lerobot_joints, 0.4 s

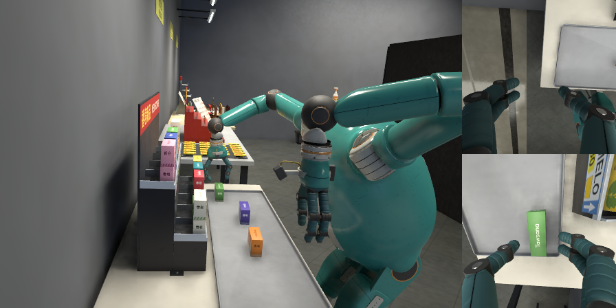R joints 104 101 -103 99 104 -70 15, 421 -484 827, -10 1 -100, 100 1 -10, 62, tips 0 -40 146, 12 39 146, -12 39 147. L joints 72 136 -51 128 -59 76 -71, 303 437 992, 0 0 -100, 1 -100 0, 62, tips 0 40 145, 12 -39 146, -12 -39 146. Torso joints 412. Base. Camera 550 1127 1293, -11 -97 -21, -99 10 6
{"right_j1.pos": 104.2, "right_j2.pos": 100.7, "right_j3.pos": -103.1, "right_j4.pos": 99.1, "right_j5.pos": 104.0, "right_j6.pos": -69.5, "right_j7.pos": 15.5, "right_grip.pos": 49, "right_thumb_x.pos": 0.0, "right_thumb_y.pos": -40.5, "right_thumb_z.pos": 145.9, "right_index_x.pos": 11.5, "right_index_y.pos": 38.9, "right_index_z.pos": 146.3, "right_middle_x.pos": -11.5, "right_middle_y.pos": 38.8, "right_middle_z.pos": 146.7, "left_j1.pos": 71.5, "left_j2.pos": 135.6, "left_j3.pos": -50.6, "left_j4.pos": 127.7, "left_j5.pos": -59.0, "left_j6.pos": 76.0, "left_j7.pos": -71.4, "left_grip.pos": 49, "left_thumb_x.pos": 0.0, "left_thumb_y.pos": 40.3, "left_thumb_z.pos": 145.4, "left_index_x.pos": 11.5, "left_index_y.pos": -38.9, "left_index_z.pos": 146.2, "left_middle_x.pos": -11.5, "left_middle_y.pos": -38.9, "left_middle_z.pos": 146.2, "t1.pos": 411.7, "forward.pos": 0.0, "left.pos": 0.0, "turn_left.pos": 0.0}

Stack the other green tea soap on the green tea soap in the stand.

{"right_j1.pos": 104.0, "right_j2.pos": 100.6, "right_j3.pos": -103.1, "right_j4.pos": 99.2, "right_j5.pos": 103.9, "right_j6.pos": -69.3, "right_j7.pos": 15.6, "right_grip.pos": 46, "right_thumb_x.pos": 0.0, "right_thumb_y.pos": -36.5, "right_thumb_z.pos": 145.9, "right_index_x.pos": 11.5, "right_index_y.pos": 34.9, "right_index_z.pos": 147.3, "right_middle_x.pos": -11.5, "right_middle_y.pos": 34.8, "right_middle_z.pos": 146.7, "left_j1.pos": 71.5, "left_j2.pos": 135.5, "left_j3.pos": -50.6, "left_j4.pos": 127.7, "left_j5.pos": -59.0, "left_j6.pos": 76.0, "left_j7.pos": -71.4, "left_grip.pos": 49, "left_thumb_x.pos": 0.0, "left_thumb_y.pos": 39.7, "left_thumb_z.pos": 146.0, "left_index_x.pos": 11.5, "left_index_y.pos": -38.3, "left_index_z.pos": 145.9, "left_middle_x.pos": -11.5, "left_middle_y.pos": -38.3, "left_middle_z.pos": 145.9, "t1.pos": 411.7, "forward.pos": 0.0, "left.pos": 0.1, "turn_left.pos": 0.0}
